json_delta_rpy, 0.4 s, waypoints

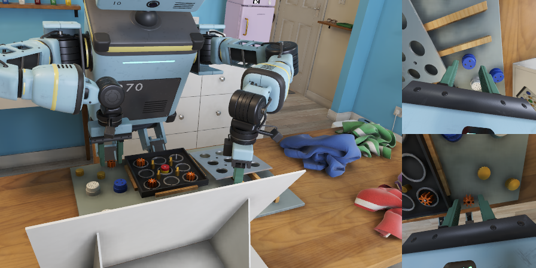R 347 -163 30, -1 -1 -100, 3 -100 1, 38. L 591 117 61, 1 1 -100, 87 -49 0, 46. Base. Camera 1213 -309 557, -80 40 -44, 41 91 8

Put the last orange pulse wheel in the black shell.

{"right": {"position": {"x": 0.0, "y": 0.0, "z": -3.0}, "rotation": {"roll": 0.1, "pitch": -0.1, "yaw": 0.0}}}
